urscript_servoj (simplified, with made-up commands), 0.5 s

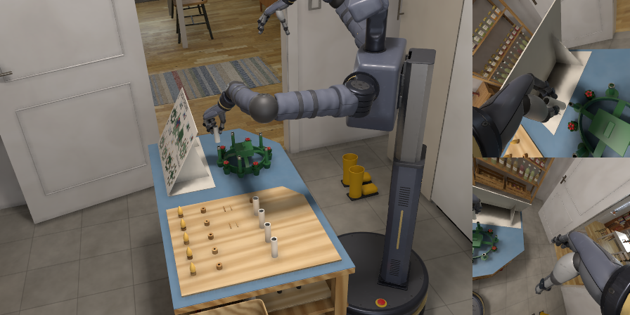R joints 125 45 -82 107 -89 97 -118, 482 -167 480, 0 0 -100, 100 0 0, 96, tips 15 -12 123, 21 106 124, 4 106 125, -13 107 122, -28 104 102. L joints 100 42 -108 98 62 -58 66, 625 181 183, 0 1 -100, -100 3 0, 14, tips 16 -32 124, 24 -60 125, 6 -62 125, -10 -43 56, -22 -42 51. Torso joints 743. Base. Camera -154 1746 1161, 35 -77 -54, -93 -36 -8
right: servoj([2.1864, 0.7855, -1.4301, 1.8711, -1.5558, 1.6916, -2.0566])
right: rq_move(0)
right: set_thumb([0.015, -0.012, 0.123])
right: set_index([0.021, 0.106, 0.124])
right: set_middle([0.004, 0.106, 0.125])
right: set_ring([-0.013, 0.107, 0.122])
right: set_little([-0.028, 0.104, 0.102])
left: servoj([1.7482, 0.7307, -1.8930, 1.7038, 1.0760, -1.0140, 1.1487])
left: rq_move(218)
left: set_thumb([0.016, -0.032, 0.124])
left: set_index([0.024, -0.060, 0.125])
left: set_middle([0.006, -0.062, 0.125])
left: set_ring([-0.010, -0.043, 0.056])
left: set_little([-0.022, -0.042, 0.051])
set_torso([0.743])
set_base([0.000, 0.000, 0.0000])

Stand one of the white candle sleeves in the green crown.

right: servoj([2.1882, 0.7852, -1.4288, 1.8677, -1.5538, 1.6929, -2.0591])
left: servoj([1.7053, 0.6908, -1.8932, 1.6746, 1.0477, -0.9870, 1.1555])
left: rq_move(254)
left: set_thumb([0.016, -0.046, 0.120])
left: set_index([0.023, -0.055, 0.124])
left: set_middle([0.006, -0.054, 0.122])
left: set_ring([-0.010, -0.043, 0.055])
left: set_little([-0.021, -0.042, 0.051])
set_torso([0.742])
set_base([0.000, 0.000, 0.0002])
